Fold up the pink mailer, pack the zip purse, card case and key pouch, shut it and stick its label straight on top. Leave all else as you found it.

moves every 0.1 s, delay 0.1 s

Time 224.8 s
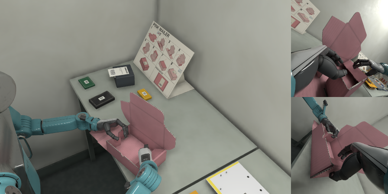C542 R501742419516591537485465592062t516509624i521586625m504585625e454725328 L471741454554507416416515447025t516473624i521434626m504433625e356738466

R499500503
hold
R499500503 Lt481500497
hold
hold
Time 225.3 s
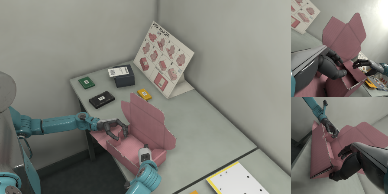C542 R500742419515591537485465592063t515507625i521586625m504585625e454725328 L471741454554507416416514447024t515473624i521434626m504433626e356738466

Rt503507500 L500511500
L500510500t482500498
L500508500
L500507500
Rt503508499 L500506500t484499497
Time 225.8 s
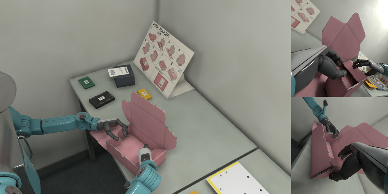C542 R500742419515591537485465592063t515507625i521586625m504585625e454725328 L471741454554507416416514447025t514473624i521434626m504433626e356738467

hold
L500507501t487498498
Lt488499498
Lt489499498m500501499
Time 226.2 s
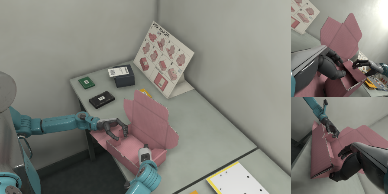C542 R500742419515592537485465592062t515508624i521586625m504585625e454725328 L471740454554507416416514447025t511474624i521434626m504433625e355738467

Lt490498498
Rt504507500
R500500503501504501500 L500507500t491499498
R502499503502509502500 L499508500
R503499502503513504500 L499508499499500500500t492499499
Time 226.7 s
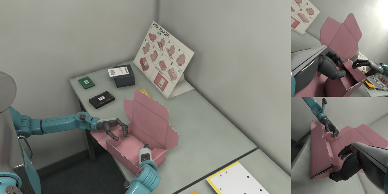C542 R501742419516591537489464593062t515508624i521586625m504585625e454725328 L471740454554507416416515447024t512473624i521434626m504434625e355738467

R504499502504516505500 L499508499t492500500m500500501
R505499501505518504500t504507501 L499508499499500501500t493500500
R505499501504518504500 L499508499
R505499501503517505500 L499508499t494501499
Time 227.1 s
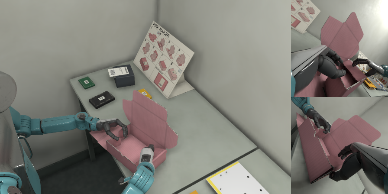C542 R503742419520590538513459590062t515509624i521586625m504585625e449728327 L471740454554507416416513447022t513471624i521434626m504434626e355738467

R504500502501515505500 L499508499499499500500t494502499
R503502503496510506500m500499500 L499508499t494503500
R503502504492505507500 Lt494505500
R503503504492502507500m499497500 Lt494506500
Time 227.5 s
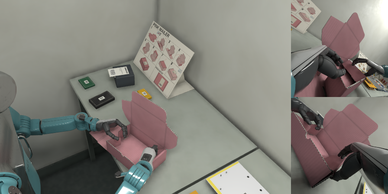C542 R504742419520592534530461587063t513508625i521586625m505587625e446731330 L470741454555506416417513446020t514469624i521434626m504434626e354738466

R502503504493500506500 Lt494506500
R501502504493499504500t506507499 Lt494507500
R501501503494499503500
R500502503495499503500t507506499 Lt495508501
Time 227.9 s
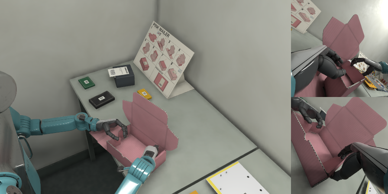C542 R505743420512597523532474591061t514509624i521586625m505586625e450728334 L471741454555506417417513446021t514470624i521434626m504434626e355738466

R500502502496500503500m498497501 Lm499499500
R500501502t507505500
Lt495507500m499499499
Rt507504500 Lt495507500
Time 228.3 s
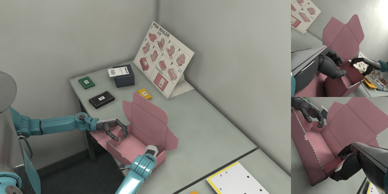C542 R505744420510598519532479592061t514510624i521586625m504586626e452726336 L471741454555506417417513446023t515472625i521434626m504434626e355738466

hold
Lt495507500
R500501502499501502500t507504501
R500503503496500503500
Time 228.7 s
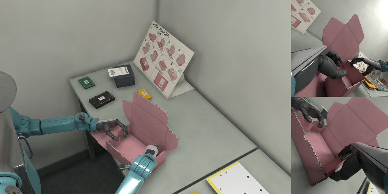C542 R505744420510598519531479592061t515509624i521586625m504585626e453726336 L471741454555507417417513446024t515473624i521434626m504434625e355738466

R501504503493500505500 Lm499499501
R502506504490501506500m499498499 Lt494506500
R502507504488500507500
R502508504488500507500t507505500 Lm499500500
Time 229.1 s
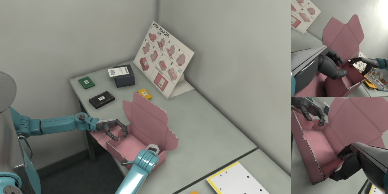C542 R505745421503600509532491594062t515508625i521586625m504585625e456723340 L471741454555507417417513446025t516473624i521434626m504433625e355738466

R501508503490499506500t502504500i500497500m500498500 Lt494505500
R500508502493498502500t500506500i500496500
R500507502496496499500t500515499i500490500m501495500 Lm500501500
R500506501499495498500t502526496i500484498m500491499 Lt493504500
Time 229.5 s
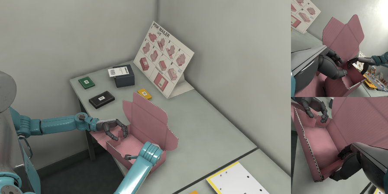C542 R505748421497600496528504596059t514510625i521583625m504584625e460719345 L471741454555507417417513446025t516473624i521434626m504433625e355738466

R500506501500495497500t503532493i499480497m500487498
R499506501499495497500t504523495i500488497m500490498
R498506502499494497500t505516497i500492499m500488499
R499505502500494497500t505505500i500500501m500491500
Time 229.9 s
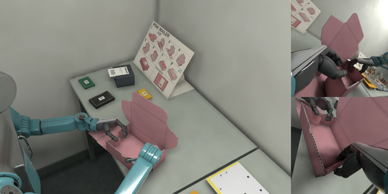C542 R505749421502600495520504598027t512528622i521563622m505576624e460719345 L470741453555507417417513446025t515474624i521434626m504434625e354738466

R499506501501493497500t505501501i500503502m500494500 Lt493503500
R500507501501492498500t505498501i500506502m500497500
R500507501501492499500t503499500i500502500m500499500
R500505500501491499500t499501499i500498499m500501500
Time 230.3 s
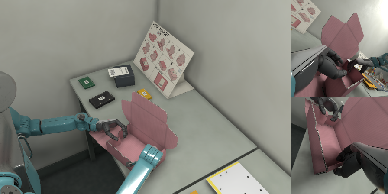C542 R505751421507600497509503600028t513526623i521567625m505571624e460719344 L470741454555506417417513446024t515473625i521434626m504434625e354738466

R500505500501491499500t502500501i500501501m499501501 Lm499499500
R501504500502490498500t503506500i500499501m499498500
R501503500501488498500t504514498i500494499m500494499
R501503500501486498500t504524493i500486495m500491497
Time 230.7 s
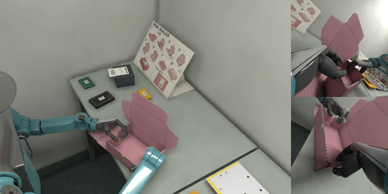C542 R505752421509600500497501600029t513525624i521567625m504572625e461718344 L470741454555506417417513446024t515473625i521434626m504434625e354738466

R501503500501485498500t503525491i500485495m500490497
R500503501501484497500t503523492i500488496m500490497
R500502501500484497500t503519493i499491497m500489497
R501503501500485498500t503519493i499491497
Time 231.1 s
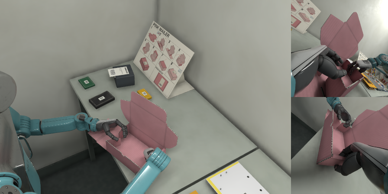C542 R506753421512599503475500597009t514537621i521555622m504566624e463716345 L470741453555507417417513446024t515473625i521434626m504433625e354738466

R501503500501486499500t502520492i499489496m501490497
R502503500501487499500t502521492i500488496
R502504500500487499500t502521491i500487495
R502504499500487499500t501522491i499486494m500493498
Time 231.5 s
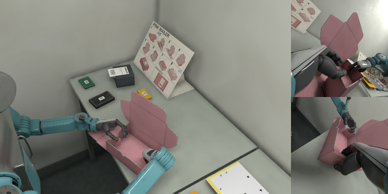C542 R506753421514599508452500588006t516538622i521555623m505562623e465712347 L470741453555507417417513446024t515473625i521434626m504433625e354738466

R502505498500487499500
R503505498500487499500i499484493
R503505498500489499500
R503505498499492500500 Lt494505500
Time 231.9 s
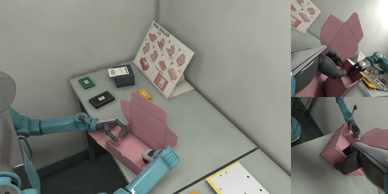C542 R506753420513598511436500577004t517539622i522557623m505560623e467709350 L470741454555506417417513446024t515473625i521434626m504433625e354738466

R503505498499495500500t498520491 Lm500501500
R502505498499497500500
R502505497
R502504497t496520492i495482492m500496499
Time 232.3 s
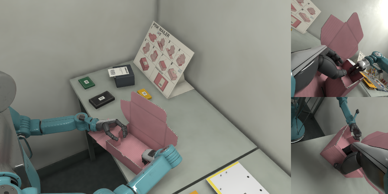C542 R506753421513598513431500573004t518539622i525557624m505559623e468706353 L470741454555506417417513446024t515473625i521434626m504434625e354738466

hold
Ri497481491 Lt495505500m500499500
hold
Ri503479491m500495498
hold
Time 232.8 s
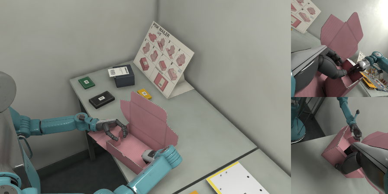C542 R506753420512598512431500572004t513540622i516558624m504560624e468706353 L470741454555506416417513446024t515473625i521434626m505434625e354738466

Lm499500500
hold
hold
R502505499498500499500
R502505499498500498500
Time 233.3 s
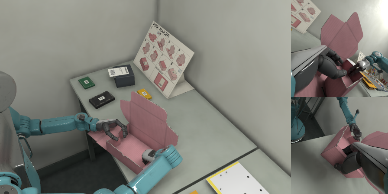C542 R506753420513598512431500573004t515539622i523557624m504560624e468706353 L470741454555506417417513446025t515473625i521434626m504434625e355738466

R501506499498500498500t498519492i496480490
R501507499497500498500
R501508499497500498500 Lm499500500
R501509499497500498500 Lt494505500
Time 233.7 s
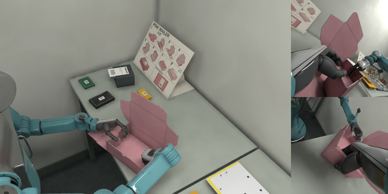C542 R506753420515598511431502573004t515539623i524556624m504559624e467706353 L470741454555506417417513446024t515473625i521434626m504434625e355738466

R501510499496500498500t498520490m500498499
R501510499496500498500 Lt494505499
hold
R502510498
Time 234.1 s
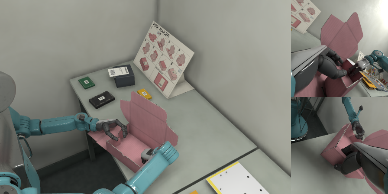C542 R506753421518598508432507573004t515538623i525555623m504558623e467706353 L470741454555506417417513446024t515473625i521434626m504434625e355738466

hold
hold
R501501501500500500500 Lt493505501
Rt498521491i495481490m501499500
